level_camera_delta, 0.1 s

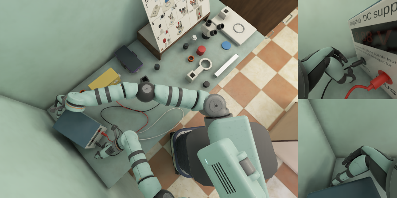R -431 812 170, -54 69 -47, -43 25 86, 42, tips 17 -9 104, 18 46 106, 4 46 105. L -234 903 -18, -55 83 12, 57 26 78, 12, tips 14 -22 91, 14 -57 91, 5 -36 62. Base. Camera 940, 1 96 26, 100 -1 0

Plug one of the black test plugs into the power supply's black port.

R502499495501498501520t484480486i500499500m500500500 L501499499500500500501t500500501i500500500m500500499 B500500500
